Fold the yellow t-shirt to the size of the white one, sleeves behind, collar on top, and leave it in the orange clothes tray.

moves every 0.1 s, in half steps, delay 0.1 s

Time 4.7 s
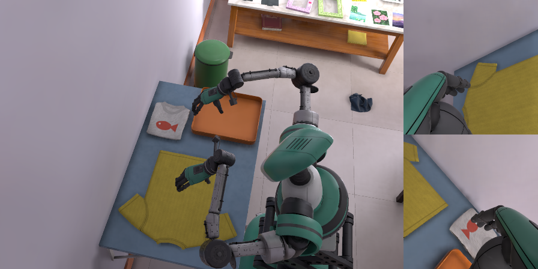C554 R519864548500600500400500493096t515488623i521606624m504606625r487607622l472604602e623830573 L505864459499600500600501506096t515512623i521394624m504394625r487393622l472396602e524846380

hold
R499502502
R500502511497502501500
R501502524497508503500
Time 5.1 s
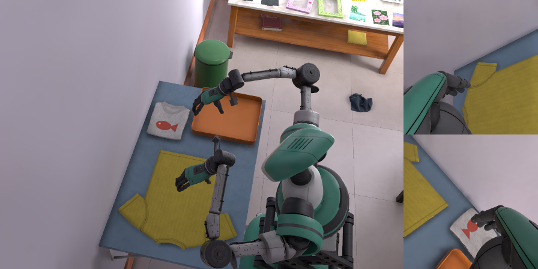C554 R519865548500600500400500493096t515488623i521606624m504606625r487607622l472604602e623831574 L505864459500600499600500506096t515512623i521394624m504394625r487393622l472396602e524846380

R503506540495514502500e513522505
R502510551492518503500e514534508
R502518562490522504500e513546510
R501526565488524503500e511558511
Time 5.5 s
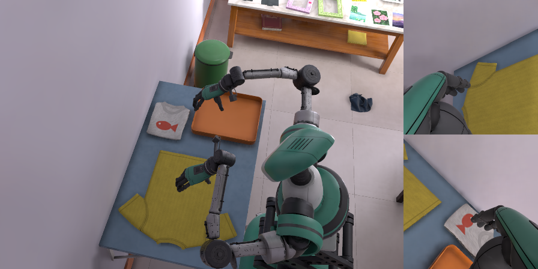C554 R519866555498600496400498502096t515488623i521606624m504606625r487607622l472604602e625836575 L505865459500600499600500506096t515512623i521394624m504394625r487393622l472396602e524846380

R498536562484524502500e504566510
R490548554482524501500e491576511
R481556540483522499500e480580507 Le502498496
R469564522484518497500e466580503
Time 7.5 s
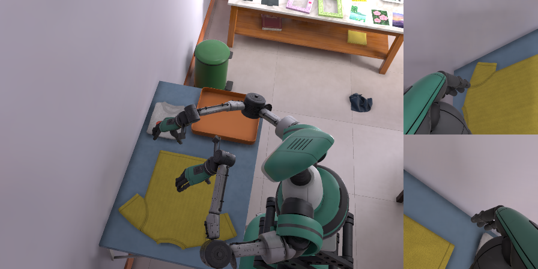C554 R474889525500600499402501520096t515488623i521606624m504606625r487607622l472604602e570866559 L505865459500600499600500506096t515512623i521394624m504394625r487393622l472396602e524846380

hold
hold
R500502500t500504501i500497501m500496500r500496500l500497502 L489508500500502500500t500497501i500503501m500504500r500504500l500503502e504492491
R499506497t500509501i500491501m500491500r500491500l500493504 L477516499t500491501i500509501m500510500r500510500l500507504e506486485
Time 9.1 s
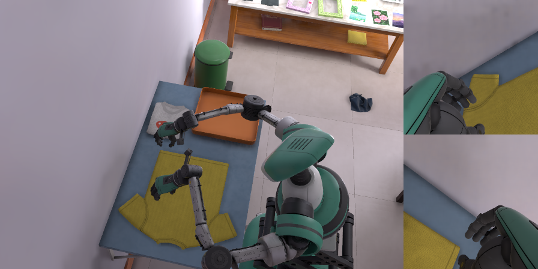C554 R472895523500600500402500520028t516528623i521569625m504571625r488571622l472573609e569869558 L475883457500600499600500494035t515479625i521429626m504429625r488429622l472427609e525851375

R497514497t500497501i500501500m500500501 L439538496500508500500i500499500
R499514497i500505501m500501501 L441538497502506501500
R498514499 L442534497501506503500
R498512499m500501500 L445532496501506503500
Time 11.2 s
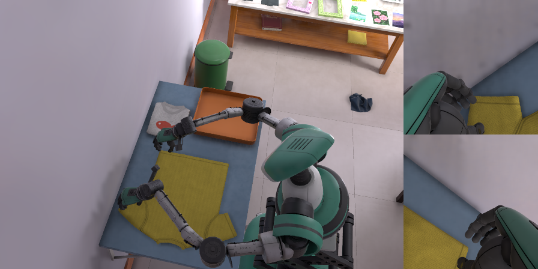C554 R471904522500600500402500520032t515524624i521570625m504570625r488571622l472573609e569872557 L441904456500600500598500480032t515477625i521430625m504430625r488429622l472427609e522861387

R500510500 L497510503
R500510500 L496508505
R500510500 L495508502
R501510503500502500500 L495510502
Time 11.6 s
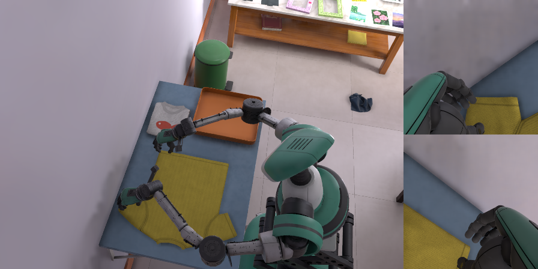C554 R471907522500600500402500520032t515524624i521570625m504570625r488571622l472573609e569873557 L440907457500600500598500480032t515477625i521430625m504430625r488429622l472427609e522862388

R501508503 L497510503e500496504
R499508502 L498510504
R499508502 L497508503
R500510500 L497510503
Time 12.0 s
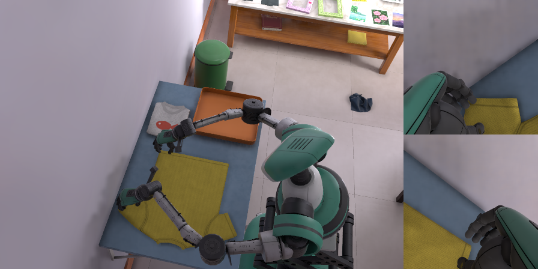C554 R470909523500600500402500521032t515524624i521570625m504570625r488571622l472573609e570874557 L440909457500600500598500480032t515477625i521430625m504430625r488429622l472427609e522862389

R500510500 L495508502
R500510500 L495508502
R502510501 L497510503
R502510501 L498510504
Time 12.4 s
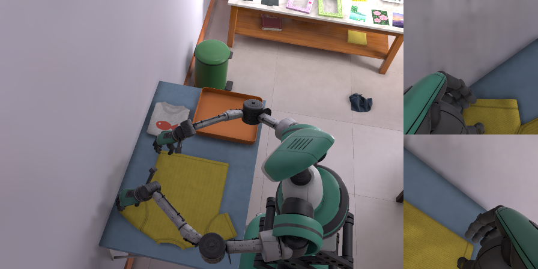C554 R470911523500600500402500521032t515524624i521570625m504570625r488571622l472573609e570875557 L439911458500600500598500480032t515477625i521430625m504430625r488429622l472427609e522863391

R499510502 L497510503
R499510502 L497510503
R500510500 L497510501
R500510500 L500510500
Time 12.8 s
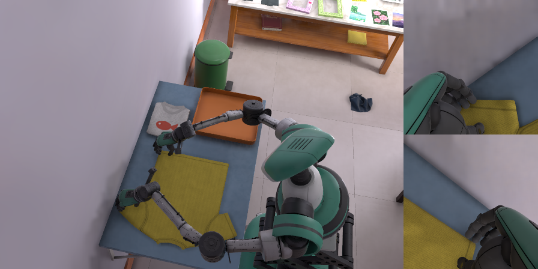C554 R470914523500600500402500521032t515524624i521570625m504570625r488571622l472573609e570876557 L438913459500600500598500480032t515477625i521430625m504430625r488429622l472427609e522864392

R500510500 L501510498
R500510500 L503510499
R500510500 L500510500
R500510500 L500510500
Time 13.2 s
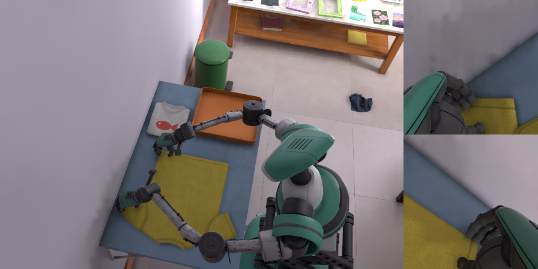C554 R470916523500600500402500521032t515524624i521570625m504570625r488571622l472573609e571876557 L438916459500600500598500480032t515477625i521430625m504430625r488429622l472427609e522865392

R503510499 L500510500
R503510499 L501512498
R500510500 L503512499
R500498500 L500500500
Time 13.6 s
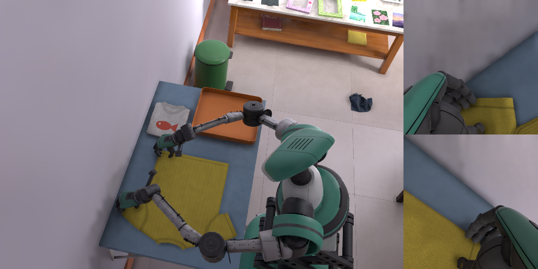C554 R471918523500600500402500521032t515524624i521570625m504570625r488571622l472573609e571877557 L438917459500600500598500480032t515477625i521430625m504430625r488429622l472427609e522865393

L500498500
L500500500
R500498500
hold
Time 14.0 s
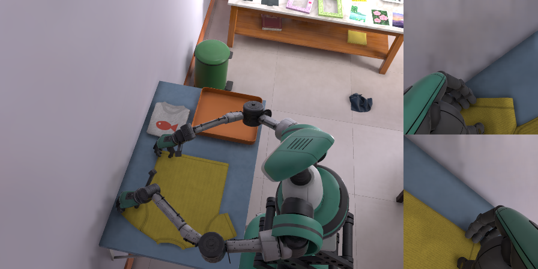C554 R470918523500600500402500521032t515524624i521570625m504570625r488571622l472573609e571877557 L438917459500600500598500480032t515477625i521430625m504430625r488429622l472427609e522865393

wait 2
R500502500 L502502501
R500504500 L502504501
R500506500 L500506500
R500508500 Lm500499500
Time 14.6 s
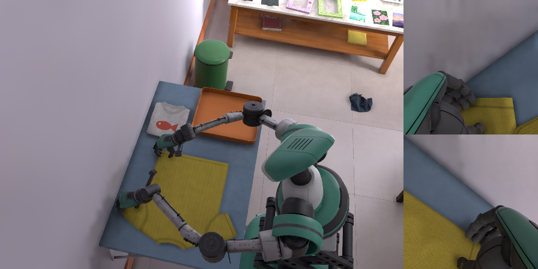C554 R470918523500600500402500521032t515524624i521570625m504570625r488571622l472573609e571878557 L438917459500600500598500480032t515476625i521430625m504430625r488429622l472427609e522866393

R500508500
R500510500 Li501500500
L500508500
hold
L500508500
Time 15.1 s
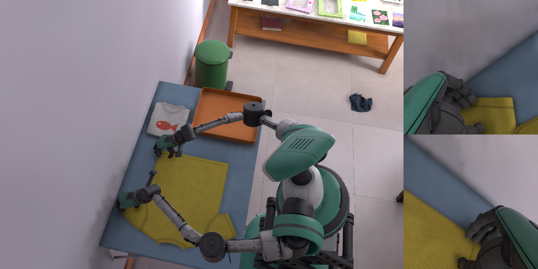C554 R470919523500600500402500521032t515523624i521570625m504570625r488571622l472573609e571878556 L438917459500600500598500480032t515476624i522430625m504429625r488429622l472427609e522866393

Rt500499500
Lt499501499
hold
Lt499502500i499500501
Lt500501500i499500500r500502500l500502500
Rt500502500i500498500m500497500r500497500l500497500 Lt501493499i500503499m500502499r500505500l500506500
R502508501t500504500i500496500m500495500r500495500l500495500 L501508498t502480495i500510497m500505498r500505500
Ri500496500m500495500r500495500l500495500 L503508497t503468489i500517495m500509497
R504508500t500504500i500496500m500495500r500495500l500495500 L505506498t504469487i499517495m500509498r500502500l500502500
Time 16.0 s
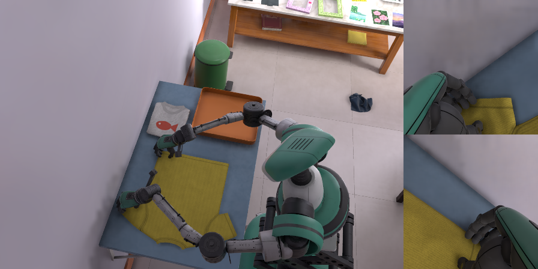C554 R471919523500600500402500521029t515524624i521568625m504568625r488568622l472570609e571878556 L438917459500600500598500480022t515469622i521434624m504432624r488433622l472432609e522866393

R504508500t500504500i500496500m500495500r500495500l500495500 L504504500t503481491i499512496m500508498r500504500l500503500
R506508500t500504500i500496500m500495500r500495500l500495500 L504504500t502488495i499512497m500506500r500505500l500505500
R506508500t500504500i500496500m500495500r500495500l500495500 L503506499t502489495i500513496m500506499r500505500l500505500
R506508500t500504500i500496500m500495500r500495500l500495500 L503508497t502488494i500514495m500505499r500505500l500505500
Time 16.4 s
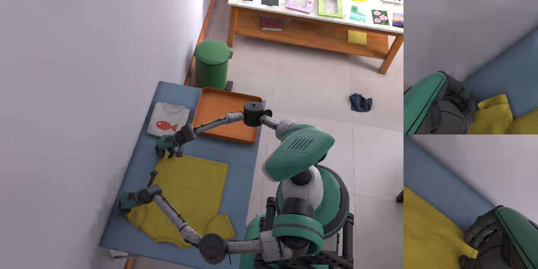C554 R471919523500600500402500521019t515528624i521563625m504561625r488562622l472564609e571878557 L439918459500600500598500480000t517448616i520443622m504442622r488438622l472436609e522866391

R504508500t500504500i500496500m500495500r500494500l500495500 L505508498t503487493i499516494m500505499r500505500l500505500
R504510500t500504500i500495500m500495500r500494500l500495500 L507510499t503487493
R504510500t500504500i500495500m500495500r500494500l500495500 L505510498t503486492i499517493m500505499r500503500l500503500
R506510502t501505500i500495500m500495500r500494500l501495500 L505510498t503485492i500518493r500502500
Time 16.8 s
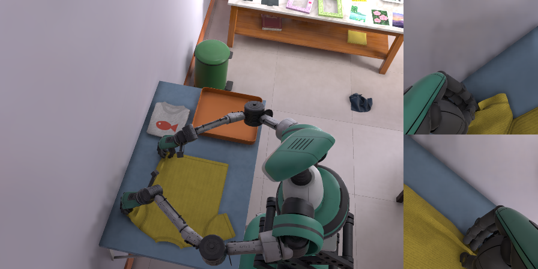C554 R472919523500600500402500521009t514532624i521558625m504555625r488555622l472557609e572878557 L440918458499600500598501480000t516447616i520443624m504446622r488444622l472442609e522866390

R504510502t501505500i500495500m500495500r500494500l501494500 L505510498m501505499r500502500l500502500
Rt500505500i500495500m500495500l500495500 Lt504484492i500519493
R502510501t500506500i500494499m500495500 Lt504484491i500520492m501505498r500502500l500502500
Rt500504499i500496499m500498499 Lt504483491m500506498r500502500
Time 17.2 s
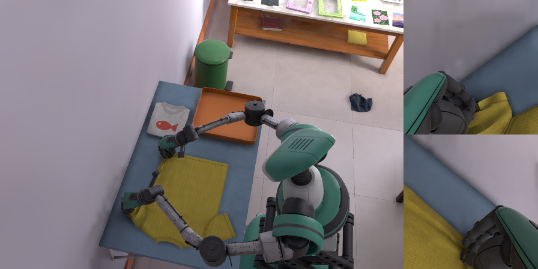C554 R473918523499600500402499521002t515535625i521553626m504550626r487548622l472550609e573878558 L441917458499600500598501480000t515447617i519442624m504447623r488446622l472444609e523866389

Rt502519494i499490496m501493497 L499510497t504482490i502521492l501502500
Rt504533485i498482492m501489494 Lr500501500
Rt506542478i497477489m501486493 Li502522491m501506497r500501500
Lt504481489m501507497r500502500l500501500
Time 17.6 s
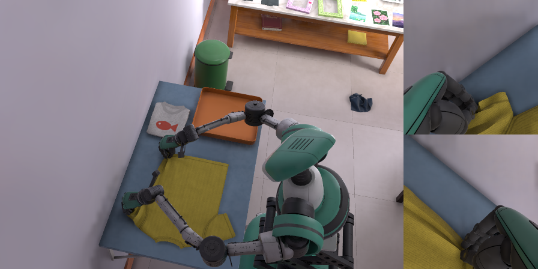C554 R473918523499600500402499521000t515536625i521550625m503549626r488547622l472549609e573878558 L441917458499600500598501480000t515447618i519443625m504448623r488448622l473446609e523866389

R497502501 L497502501500500500500t499513506i500502500m500499502r500503500l500502500
Lt499511507i496502501m500501502r500504500l500504500
Lm500503501
Lt500507505i498505500m500504501
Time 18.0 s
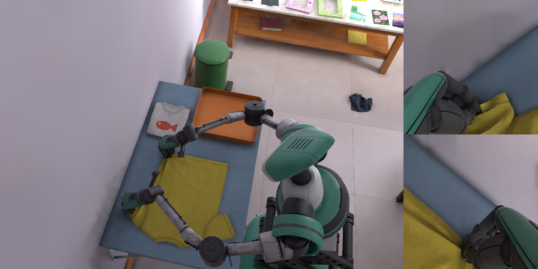C554 R473918523500600500402500521000t516539625i522550626m505548626r488547622l472549609e573878558 L440917458499600500598501480000t515449620i523446625m504449625r488451622l472449609e523866389

Rt505540478i496477488 Lt501504503i499507498m500504500
Li499508498
Lt502492496i498513495m501506497
R500502500 L500502500t504479488i497520491m502510494
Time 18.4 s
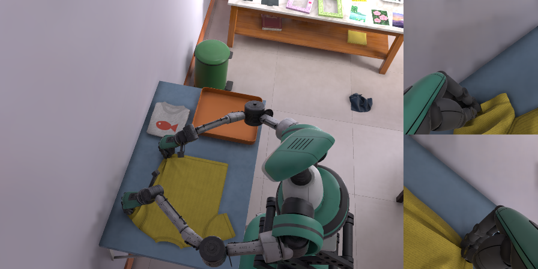C554 R473918523500600500402500521000t516539625i522551626m505548626r488547622l472549609e573878558 L440917458499600500598501480000t514449623i522446627m503451626r488453622l473451609e523866389

R502498501 L503496499t506470481i496526488m502513493
R502494501 L503490499i496525488m501513492
R503490499m500487492 L503482499501500498500t505472482
R504488500 L504480502m502512493
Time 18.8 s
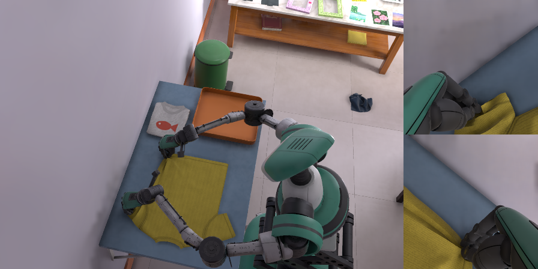C554 R473918523500600500402500521000t516540624i523551626m505549626r488547622l472549609e573878558 L441916458499600500598501480000t514446621i523449626m503452626r488453622l473451609e523866388

R504488500 L506480500
R503490499 L504484500t506475484
R503492499500498500500 L503486499
L503492499498500499500t501512504i499500500m500497500r500496500l500496500
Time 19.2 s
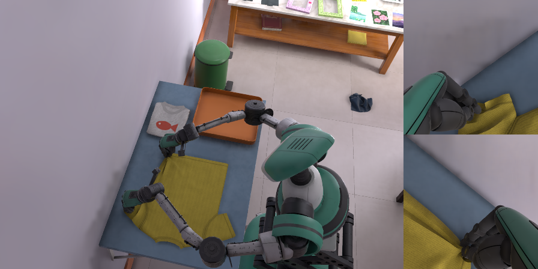C554 R474915523500600500402500521000t516541624i523552626m504548626r488547622l472549609e573877558 L442912458500600500598500480000t514445620i522450626m504452625r488453622l473451609e522864388

R500498500
R500498500 Lt500509502m500498499
Lt500503500i499506498m500500499
Lt500505500i500505498
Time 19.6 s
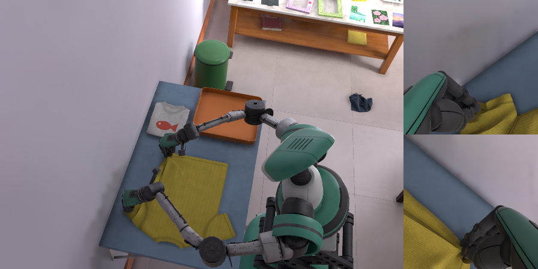C554 R474915523500600500402500520000t516541624i523552626m504548626r488547622l472549609e573877559 L442911458500600499598500480000t514447621i523446627m504451625r488449622l473447609e522864388

Lt499507501i500504499m500499501
Rt505537479m501488493 Li500502500
Rt504532484i496479490m501490494 Lt498510502i500498500m499495501r500496500l499497501
Rt503528487i496481492m501491495 L500498500t498522504i501487503m498485503r499488501l498488501
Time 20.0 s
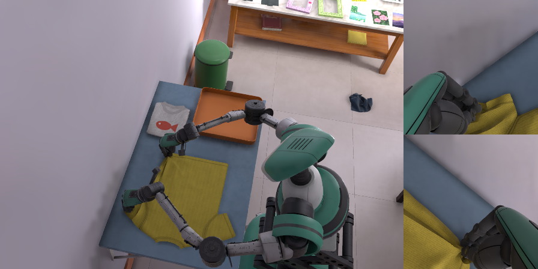C554 R474915523500600500402500520000t516541624i523552626m504548626r488547622l472549609e573877559 L442911458500600499598500480000t514450619i524448626m504452625r488449622l473447609e522864388

Rt502525489i497482493 Lt498533503i501476503m499472504r500478500l499481501
Rt501523490i496483493m499491495 L498496499502500501500t499529502i502476502m500477501r501484500l500482500
Rt501522491i498484494m498492496 L499498497501500503500t501516500i500484500m502486498r501491499
Rt500521492 L501498498t501505500i498495498m501495498r500493499l501492499
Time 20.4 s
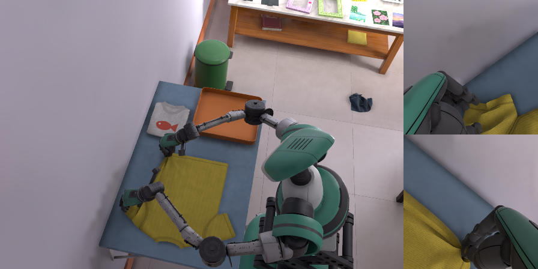C554 R474915523500600500402500520000t517541624i522552626m506549626r488547622l472549609e573877559 L442911458500600500598500480035t512479623i524431629m502427628r488430622l471429611e522864388

Rt500520491i494489495 L501498498i498494497l501495499
Rt501517492i495494497 L501496498t501500501i498496497
Rt502517493m501493496 L499496497501500503500
Rt503516493 L501496498i499499499
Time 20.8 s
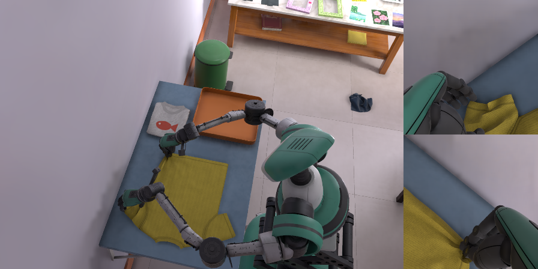C554 R474915523500600500402500520000t514544624i522547625m503548626r488547622l472549609e573877559 L442911457499600500598501480046t513484623i522424627m503422626r488423621l472421609e522864387

Ri498489495 L501496498t501499501i499501499m501501499
hold
Rt503516494 L500496500501500503500
hold
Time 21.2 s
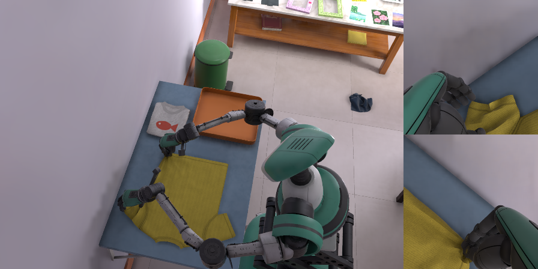C554 R474915523500600500402500520000t514544623i520550625m504549626r488547622l472549609e573877559 L441910457498600500598502480046t514484624i521423626m504423625r488423621l472421609e523864386

L501498498
L499498497
Rm501493496
hold
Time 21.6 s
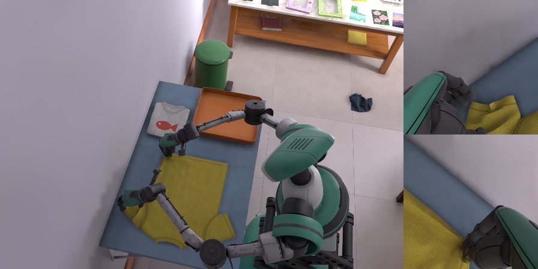C554 R474915523500600500402500520000t514544624i519551626m503549626r488547622l472549609e573877559 L441909457497600501598503480045t515484625i521424626m504424625r488423621l472421609e523864386

hold
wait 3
R500498500t503515494
Rt502509496i501491497m501498498r499504500l499504501
R500496500t502493500i501508501m500512501r499517501l498514502
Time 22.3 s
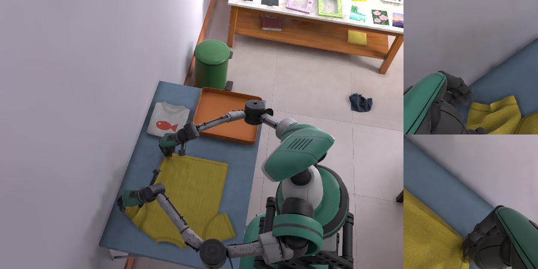C554 R474915523500600500402500520000t514544624i520551626m503549626r487547622l472549609e573877559 L441909457497600501598503480045t515484625i521424626m504424625r488423621l472421609e523864386

R500494500t501476501i501522500m500522499r499526500l500525500
R500494500t501473501i500525500m501523499r501520500
R498494499499500497500r502509499l502514498
R498494499i500509499m500508500r501507499l501508499
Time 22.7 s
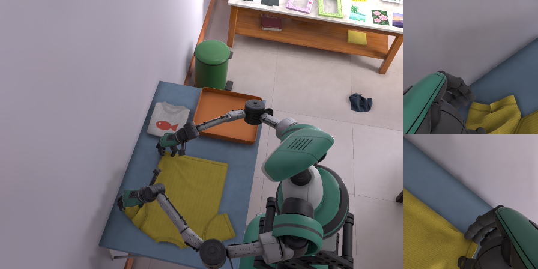C554 R474914523500600500402500520036t515521625i521571626m504572626r487572622l471573610e573877558 L441909457497600501598503480045t515484625i521424626m504424625r488423621l472421609e523864386

R498494499t500498500
R500494500
R500494500
R500494500
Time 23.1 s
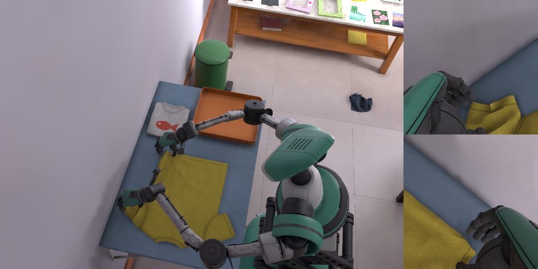C554 R473913523501600500402501520045t515517624i521577626m504577626r488577621l472579609e572876558 L441909457497600501598503480045t515484625i521424626m504424625r488423621l472421609e523864386

R500494500
R500494500499500497500
R498494499
hold
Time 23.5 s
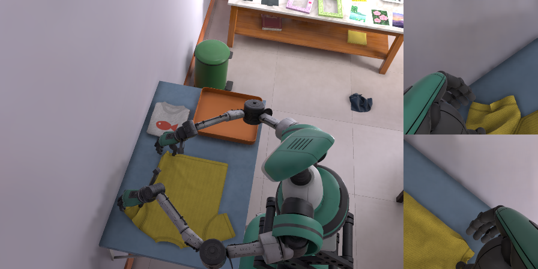C554 R473912523502600499402502520045t515517624i521577626m504577626r488577621l472579609e571876558 L441909457497600501598503480045t515484625i521424626m504424625r488423621l472421609e523864386

hold
R502498501
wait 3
R501504498t500505500i500495500m500495500r500495500l500495500 L499504497t500499500i500501500m500501500r500504500l500505500
R501508498t500506499i500497499m500498499r500494500l500494500 L498510495t501494499i500503499
R502512496t500503500i500498500m500498500r500499500l500498500 L498514495t500498500i500503500m500502500r500501500l500501500
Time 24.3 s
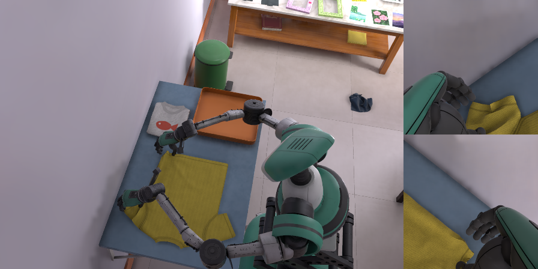C554 R473912522502600499402502520043t515518624i521575626m504576626r488576621l472578609e571876558 L441910457497600501598503480045t515483625i521424626m504424625r488424621l472422609e523864386

R501512498t500502500i500498500m500499500r500498500l500499500 L498514495t500497500i500502500m500501500r500501500l500501500
R501512498t500508499i500495500m500497500r500499500 L497512497499500502500t500492499i500505500m500502500
R501510498502502501500t500501500i500499500m500499500 L496512494t500499500i500501500m500500501
R501510498t500506499i500496499m500497499 L498514495t501494499i500504499m500502500
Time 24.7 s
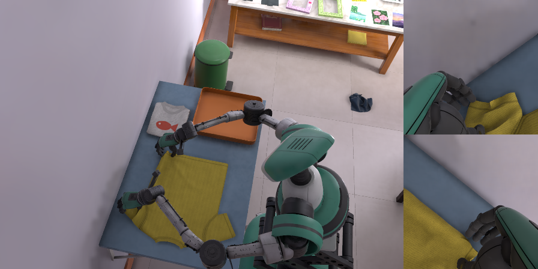C554 R473914522502600499402503520033t515524624i521571625m504573625r488572621l472575609e571877557 L440913456496600501598504480036t515478624i521428625m504426625r488426621l472425609e523865385

R501510498t500496501i500501500m500499500 L498514495t500503500i500499500
R501506498
Lt500504501
L500498500
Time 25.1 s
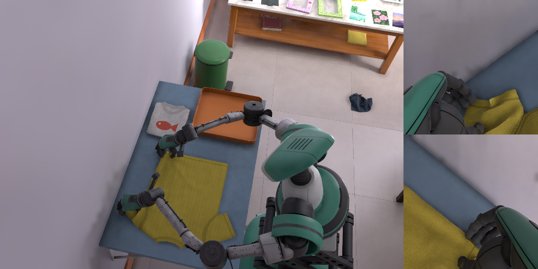C554 R473916522502600500402502521032t515524624i521570625m504571625r488572621l472574609e571878557 L440915455496600501598504480034t515477624i521429625m504427625r488427621l472425609e523866385

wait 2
R500500500
R500502500 L500502500
R500504500 L500504500
R500506500 L500506500
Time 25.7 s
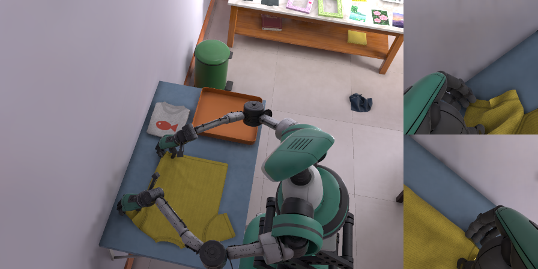C554 R473917522502600500402502521034t515522625i521571625m504571625r488572621l472574609e571878557 L440915455496600501598504480036t515479625i521428625m504427625r488427621l472425609e523866385

R502506501 L500508500
R503508499 L501508498
R501508498 L503508499
R500508500 L502508501
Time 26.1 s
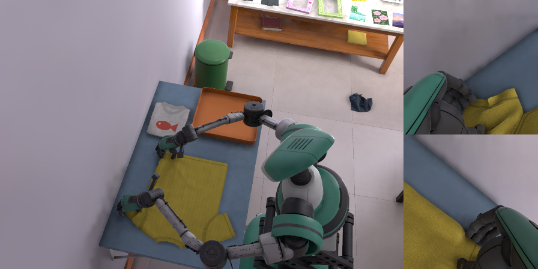C554 R473918522502600500402502521034t515522625i521571625m504571625r488572621l472574609e572878557 L439917455496600501598504480036t515479625i521428625m504427625r488427621l472425609e523867386

R500508500 L500510500
R500508500
R500510500
hold
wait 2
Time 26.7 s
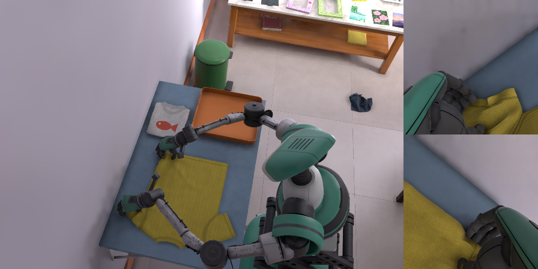C554 R474919522502600500402502521034t515523624i521571625m504571625r488572621l472574609e572879557 L440917455496600501598504480036t515478624i521428625m504427625r488427621l472425609e523867386

Lt500501500
hold
R499508502
L500510500
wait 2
L498510499
L498510499499500497500
hold
R497508501499500497500 L498510499499500497500
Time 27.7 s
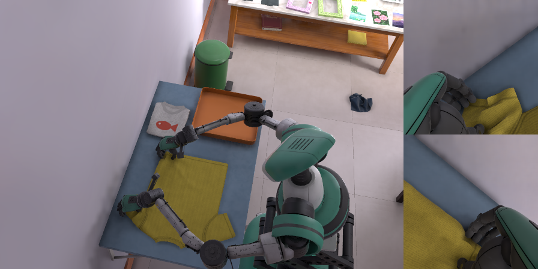C554 R474919522502600500402502521034t515523624i521571625m504571625r488572621l472574609e572879557 L440917455497600500598503480036t515478624i521428625m504427625r488427621l472425609e523867386

L498510499499500497500
R500510500i500500501 Lt500502500
R500510500 Li500499500
Rt501499500 Lt500502500
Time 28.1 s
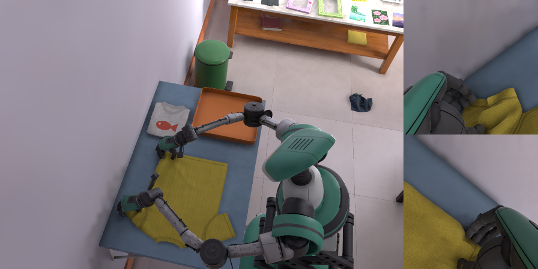C554 R473919522503600499402503521034t515522625i521571626m504571625r488572621l472574609e571879557 L440917455498600500598502480036t515479624i521428625m504428625r488427621l472425609e523867387

Ri500501500 Lt500501501
Lt500498500i500501500r500504500l500504500
Lt501493499i500503500m500501500r500506500l500505500
Ri500502500 Lt501490498i500505499m500503499
Rt501500500 Lt501493499r500503500l500503500
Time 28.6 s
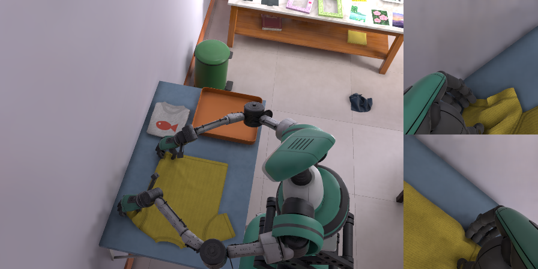C554 R473919522502600499402502521034t515522624i521571625m504571625r488572621l472574609e572879557 L440917455498600500598502480032t515475624i521430625m504428625r488431621l472429609e523867387

Rt501501500i500499500m500498500r500499500l501498500 L500510500t500497500i500503500m500502500r500502500
Rt500505500i500496500m500495500r500496500l501495500 Lt500494499i500504500m500503500r500502500l501502500
R500508500m500495500r500496500l500495500 L500510500t501489498i500507499m500504500r500502500
Rt500505500i500495500m500495500r500496500l500495500 L501512498t501489497i500507498m500504499r500503500l500503500
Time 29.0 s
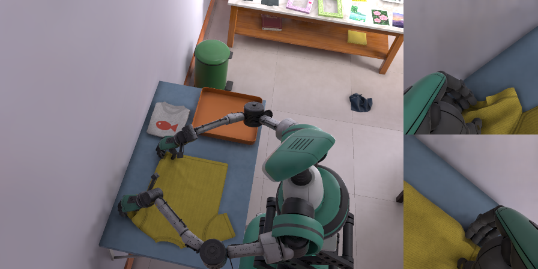C554 R473919522503600499402503521030t515523624i521569625m504568625r488570621l473571609e572879557 L439917455498600500598502480020t516468622i521434624m504432624r488434621l472432609e523867387

R500510500t500505500i500495500r500496500l500496500 Lt500492498i500506499m500504500r500503500l500503500
Rt500505500m500498500r500496500 Li500504500m500504500r500503500l500503500
Rt501503500i500499500r500495500l500496500 L500510500i500503500r500503500l500503500
R499510502t501510498i500496499m500496499r500493500l500494500 L500512500t500497500i500504500m500503500r500503500l500503500
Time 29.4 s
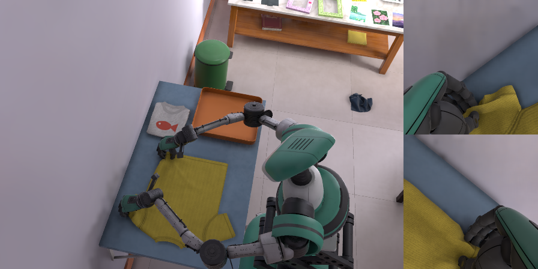C554 R474919521503600499402503521023t514526625i521564625m504564625r488564621l472566609e571879557 L439918455498600500598502480004t516458620i521441623m504437624r488438621l473436609e523867387

Rt502517496i500492498m500495499l500494500 Lt500497499r500503500l500503500
Rt502516495m500495498 Lm500502500l500503500
Rt501508497m500497499r500497500l500498500 Lt500500501i500502500r500503500l500503500
Rt500501500i500499500l500498500 Lt500503502i500500501m500500501
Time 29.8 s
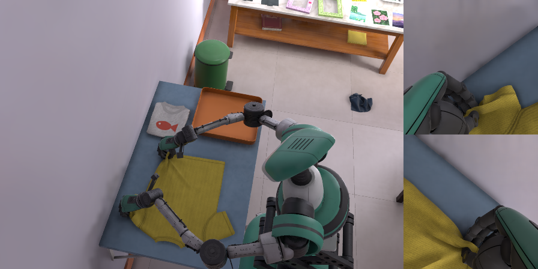C554 R473919522503600499402503521005t516539622i521558624m504559624r488558621l472560609e571879557 L439918455498600500598503480002t516458621i521443624m504440623r488441621l472440609e523867387

Rt500498501i500501501m500500501 Lt500505502i500499501
R500508500t499497502 Lr500502500l500501500
R500510500r500499500l500499500 Lt499504502l500502500
Rt499497501m500499500r500498500l500498500 Lt499504502i500498501
Lt499504501
Rr500498500
